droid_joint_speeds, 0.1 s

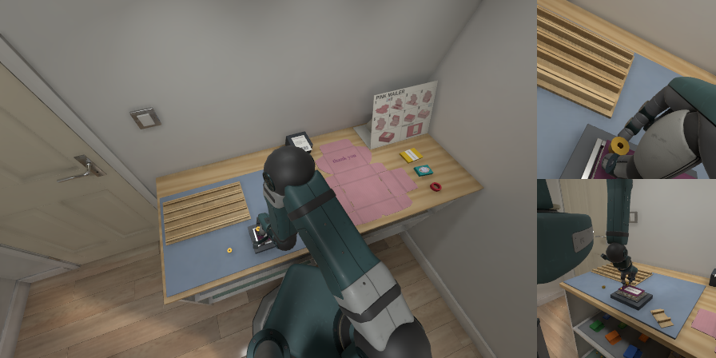R joints -58 63 127 -51 26, 262 377 70, -17 24 -96, 80 61 1, 7, tips 18 33 124, 16 66 125, 7 45 63. Torso joints 837. Base. Head 26 57. Camera 2 203 955, 48 24 -84, 44 -90 0

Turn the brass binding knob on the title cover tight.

[-0.17, -0.08, -0.07, 0.19, -2.02, 0.92, 0.000, 0.000, 0.000, 0.000, 0.000, 0.000, 0.000, 0.000, 0.000, 0.000, 0.000, 0.000, 0.00, 0.00, 0.00]
